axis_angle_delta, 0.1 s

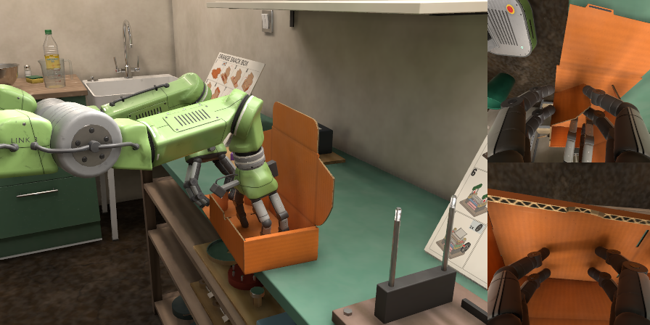R 587 -40 22, 20 3 -98, -10 99 1, 69, tips 19 -36 147, 18 49 147, -18 39 147, -18 -38 146. L 537 107 40, 4 -47 -88, 100 8 1, 42, tips 18 28 146, 18 -29 147, -18 -30 146, -18 30 147. Base. Camera 206 -845 470, 37 87 -32, 92 -39 -1

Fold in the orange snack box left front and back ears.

right position: -0.1 0.0 -0.1; rotation: -0.42 -0.88 -0.22 0.4; gripper: 6.6; thumb: 0.0 -0.2 0.0; index: 0.0 -0.6 0.0; middle: 0.0 0.0 0.0; ring: 0.0 0.0 0.0
left position: 0.0 0.0 0.0; rotation: 0.01 0.11 0.99 0.2; gripper: 4.3; thumb: 0.0 0.1 0.0; index: 0.0 0.0 0.0; middle: 0.0 0.0 0.0; ring: 0.0 0.0 0.0
base: 0.0 0.0 0.0
